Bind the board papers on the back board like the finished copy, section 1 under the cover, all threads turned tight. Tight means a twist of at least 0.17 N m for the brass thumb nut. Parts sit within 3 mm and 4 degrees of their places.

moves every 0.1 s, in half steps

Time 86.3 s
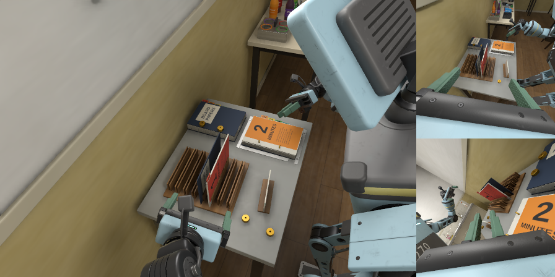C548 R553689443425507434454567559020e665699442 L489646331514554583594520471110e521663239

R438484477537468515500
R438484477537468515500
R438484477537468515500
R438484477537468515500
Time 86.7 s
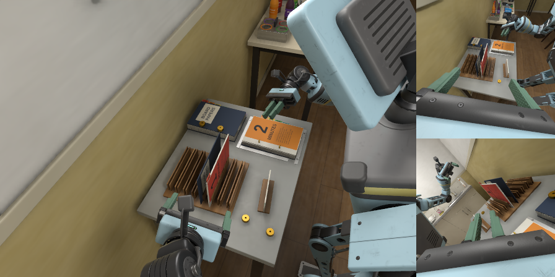C548 R540686438441519421433543561020e646699459 L489646331514554583594520471110e521663239

R439484479538468517500e395486556
R439486479538468517500
R438486480537466515500
R439486481537468515500
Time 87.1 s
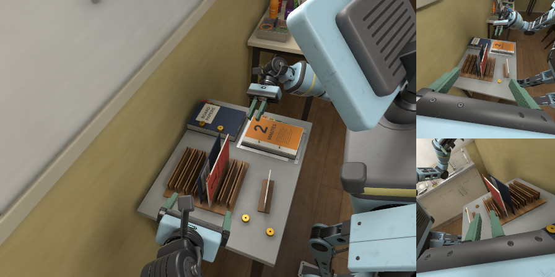C548 R527683433459536416415518550020e623694470 L489646331514554583594520471110e521663239

R440486483536470517500
R440494480530474514500
R439506476522482510500
R444516475514488507500
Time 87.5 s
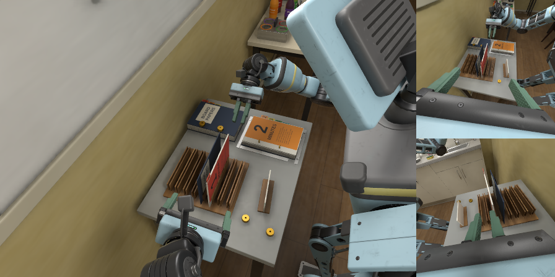C548 R515683429469549419407502537020e603689472 L489646331514554583594520471110e521663239

R455520475
R470516484
R488508492
hold
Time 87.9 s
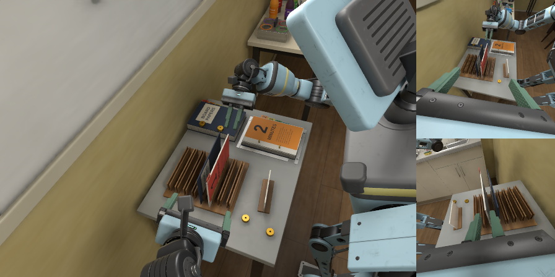C548 R509686426470551419406500535020e596689469 L489646331515554583594520471110e521663239

hold
hold
R494508490
R489514478
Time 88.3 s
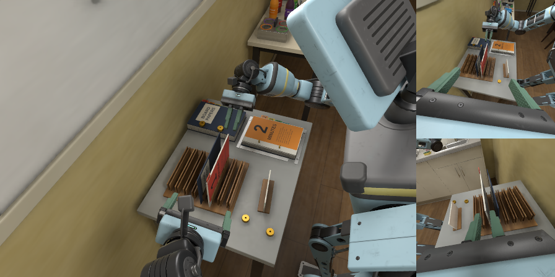C548 R508687424470551419406500535020e596690469 L489646331514554583594520471110e521663239

R487520469
R487522466
R489520469
R492516475e493512482
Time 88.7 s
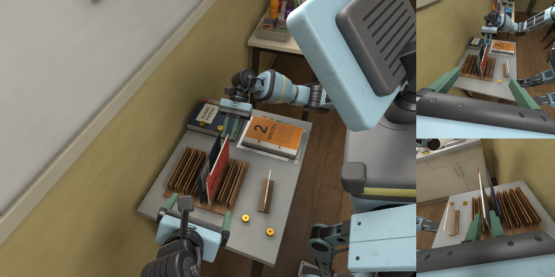C548 R505691418470551419406500535020e594692465 L489646331515554583594520471110e521663239

R495508485e494508487
hold
hold
R501500502502500499480
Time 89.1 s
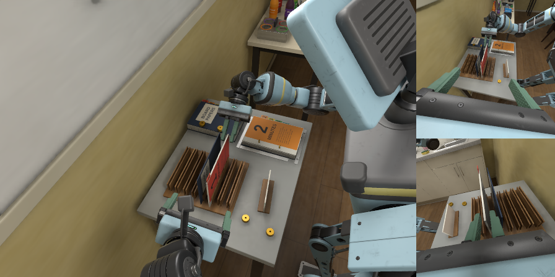C548 R505692417470551419406500535020e593693464 L489646331514554583594520471110e521663239

hold
R500500500
hold
hold
hold
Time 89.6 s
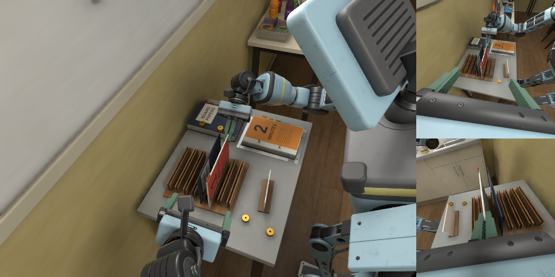C548 R505692417470551420406500535003e593693464 L489646331515554583594520471110e521663239

R502478506
R505452512498500501500
R507418520490500506500
R510396523478500508500
